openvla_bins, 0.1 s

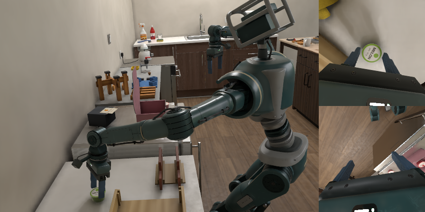R 312 -207 1548, 7 93 35, -60 32 -73, 110. L -229 309 1021, -7 96 26, -55 -26 79, 65. Base. Camera 671, -7 -93 -35

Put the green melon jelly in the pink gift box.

128 128 128 128 128 128 255 128 131 129 128 128 128 147 128 128 128
